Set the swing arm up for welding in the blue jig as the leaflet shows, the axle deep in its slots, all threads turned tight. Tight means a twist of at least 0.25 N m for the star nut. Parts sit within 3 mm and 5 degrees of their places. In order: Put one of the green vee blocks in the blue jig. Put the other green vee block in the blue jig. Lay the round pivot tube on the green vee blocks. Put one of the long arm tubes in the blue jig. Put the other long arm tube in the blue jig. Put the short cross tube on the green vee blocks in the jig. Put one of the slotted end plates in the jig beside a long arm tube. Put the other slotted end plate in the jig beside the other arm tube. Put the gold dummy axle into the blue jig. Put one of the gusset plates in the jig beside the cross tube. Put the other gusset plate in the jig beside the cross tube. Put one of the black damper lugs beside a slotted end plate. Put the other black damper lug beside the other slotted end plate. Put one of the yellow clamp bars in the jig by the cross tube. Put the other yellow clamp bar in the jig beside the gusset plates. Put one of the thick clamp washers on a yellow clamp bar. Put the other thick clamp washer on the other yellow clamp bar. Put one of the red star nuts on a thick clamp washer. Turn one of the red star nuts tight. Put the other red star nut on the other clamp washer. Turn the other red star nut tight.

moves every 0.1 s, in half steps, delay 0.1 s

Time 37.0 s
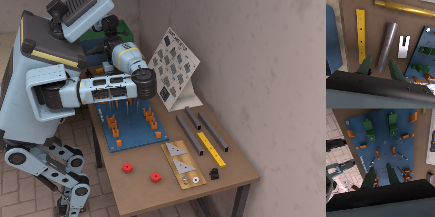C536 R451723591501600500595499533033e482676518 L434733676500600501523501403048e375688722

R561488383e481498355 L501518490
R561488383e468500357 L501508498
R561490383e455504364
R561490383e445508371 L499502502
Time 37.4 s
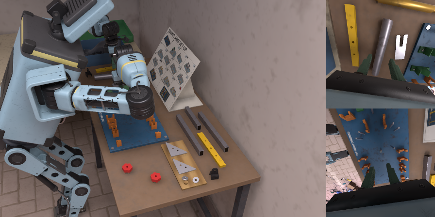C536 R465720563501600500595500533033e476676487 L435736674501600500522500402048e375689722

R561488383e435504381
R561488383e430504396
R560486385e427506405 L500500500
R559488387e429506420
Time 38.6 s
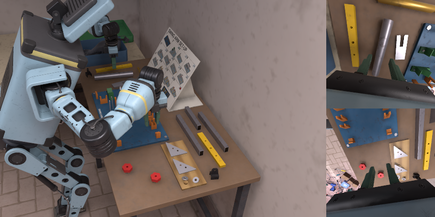C536 R489715515500600499594500533033e448678452 L435737674501600500522500402048e375689722

L498520499502500501500
L496542499
L494566498
L496576499
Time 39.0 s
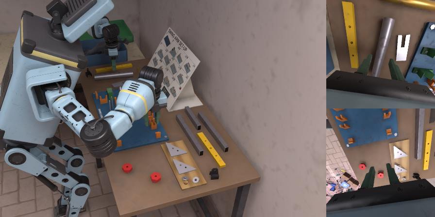C536 R489715515500600499594500533033e448678452 L434743673500600501522501402048e375692722

L498564499
L500542500
L500520500
hold
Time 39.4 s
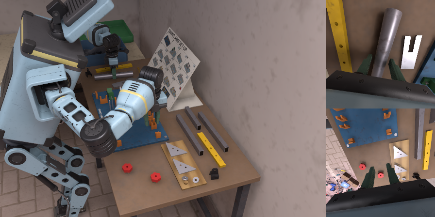C536 R489715515500600499594500533033e448678452 L434755674500600501522501402048e374695721

hold
L500500500500500500460
L500500500500500500460
L500500500500500500460
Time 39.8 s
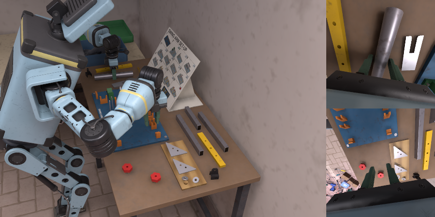C536 R489715515500600499594500533033e448678452 L434755673500600501522501402033e374695721

L500500500500500500467
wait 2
L500484500
L501462498
L504426495
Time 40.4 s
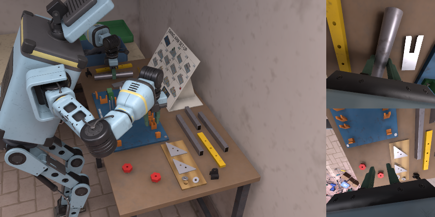C536 R489715515500600499594500533033e448678452 L434753674500600501522501402033e374694721

L504396487e521462500
L512382464500498500500e548460494
L518388437500496500500e576468486
L526418405500494500500e608480470
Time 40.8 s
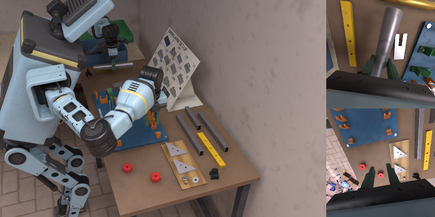C536 R489715515500600499594500533033e448678452 L436732668500600500524500403033e384687720

L531450384500492500500e627488452
L533482372500492500500e633496433
L533508372500494500500e620486427
R500502500 L528542387498494499500e593498433
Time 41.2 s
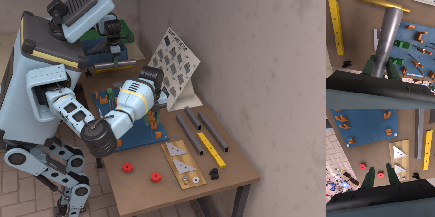C536 R489715515500600499594500533033e448678453 L442724643500600501529501404033e411685707

L522564412e568522440
L512564449498498499500e534534465
L504548482e508528488
L501526498e498514499
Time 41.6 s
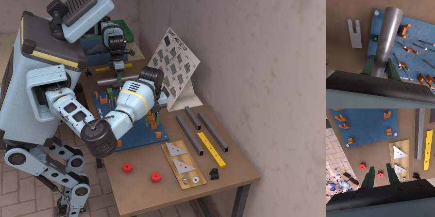C536 R489715515500600499594500533033e448677453 L446738627500600500532500405033e420690699

L499512502e497506501
hold
L500498500
hold
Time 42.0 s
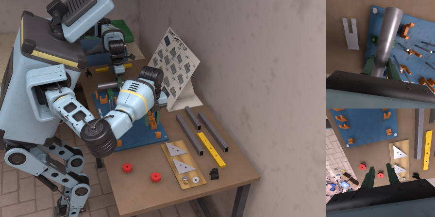C536 R489715515500600499594500533033e448678453 L446740627500600500532500405033e419691699

hold
hold
L498498499
L496498499
L494500500
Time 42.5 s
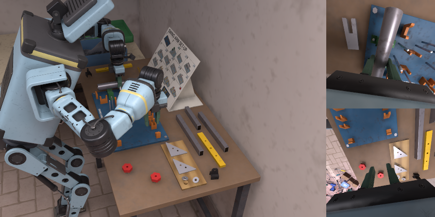C536 R489715515500600499594500533033e448678453 L446740627500600500532500405033e419692699

L496504501
L498506499
L500506500
L500506500
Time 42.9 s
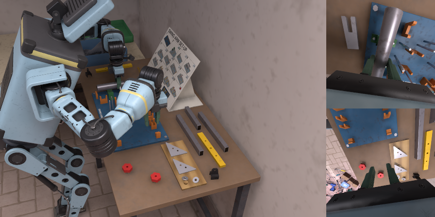C536 R489715515500600499594500533033e448678453 L445741627500600500532500405033e419693699

L500508500
L500508500
L500508500
L500506500
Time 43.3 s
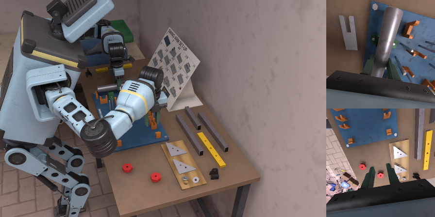C536 R489715515500600499594500533033e448678453 L445744627500600500532500405033e419694699

L500506500
L500506500
L500508500
L500506500
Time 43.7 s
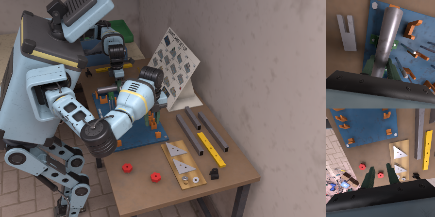C536 R489715515500600499594500533033e448678453 L445746627500600500531500405033e418695699

hold
hold
L500496500
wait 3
R512502508 L500498500500500500511
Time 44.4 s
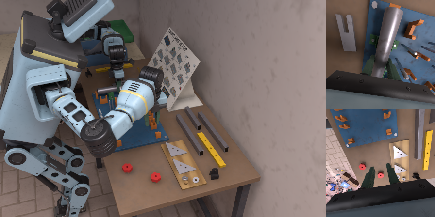C536 R489715515500600499594500533033e448678453 L445746627500600500531500405033e418695699

R527506519
R551512537 L500488500
R571518554 L500474500
R585522563 L500444500
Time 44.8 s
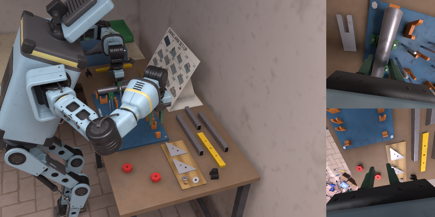C536 R497717521500600499594500533033e457678460 L445744627500600500531500405044e419694699

R592524567503502499500 L498420506500502500500
R593524570e564500583 L492418533500524500500
R591526569 L483430566500548500510
R582524564 L477450591500568500500
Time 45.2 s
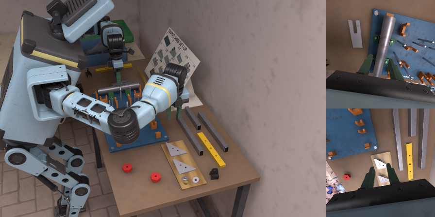C536 R519723536500600500595500532033e471679478 L444727634501600500514500401046e414685705

R575526555500500500500 L476468601500578500500
R553526538 L475478605500580500500
R529524520 L475482605502580501500
R512518508 L473484603502580501500e399488541
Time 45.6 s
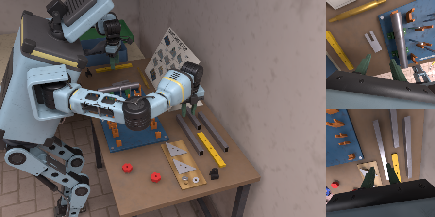C536 R530728545499600499595501533033e477681490 L439722654501600500465500406054e393684717

R506510502 L474486601502578501500
R502506501 L475486599500576500500
R500504500 L476486600500576500500
L476486600502576501500
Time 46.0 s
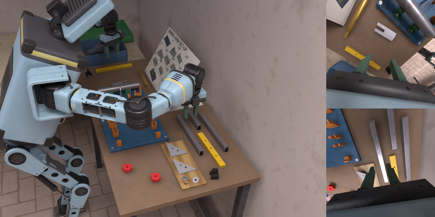C536 R531730545500600499595500533033e477682491 L433718676501600499419500441054e372682723

L479486592502570501500
L481488580502562501500
L485490558500546500500
L490494537500530500500
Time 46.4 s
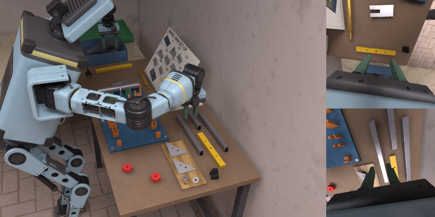C536 R531730545500600499595500533033e477682491 L429716694500600500401500485054e360681724

L496498518
L500500506502504501500
hold
hold
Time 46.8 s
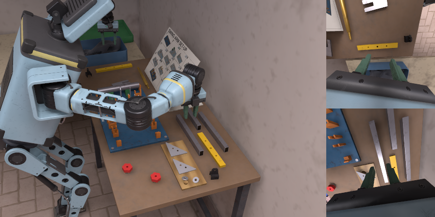C536 R531730545500600499595500533033e477682491 L428715698500600500400500495054e358681724

R501518498
R501540498
R501566496
R501580496
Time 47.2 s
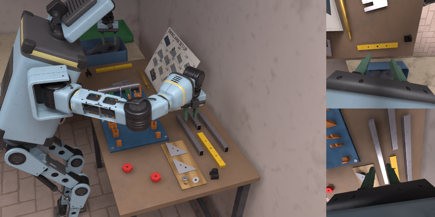C536 R531736545500600499595500533033e477685491 L428715698500600500400500495054e359681724

R501586498
R501580498
R500560500
R500538500
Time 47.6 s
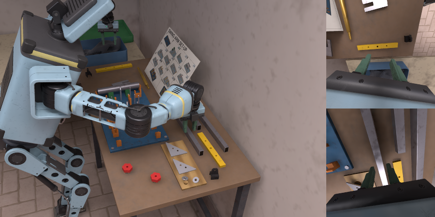C536 R531753544500600499594501533033e477693491 L428715698500600500400500495054e359681724

R500516500
hold
hold
R500500500498500499467
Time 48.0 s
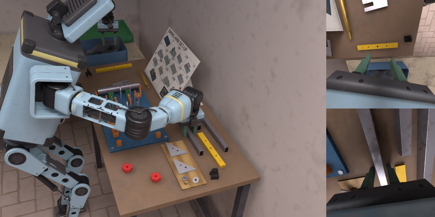C536 R531756544500600499594500533033e476694491 L428715698500600500400500495054e359681724

hold
hold
hold
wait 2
R500482500
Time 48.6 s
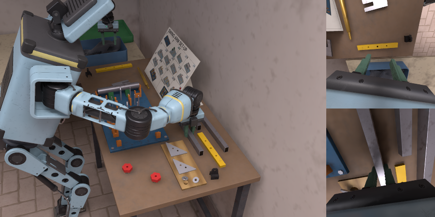C536 R531756544500600498594501533020e477693491 L428715698500600500400500495054e359681724

R500462500
R497428503
R487400506e502454492
R466384514e499446485
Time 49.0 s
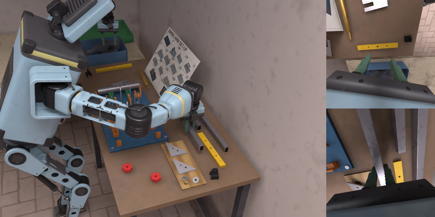C536 R531743545500600498595500533020e477688490 L428715698500600500400500495054e359681724

R440390523e495454482
R412416533e492468479
R393444539e492480480
R381474544e494492487
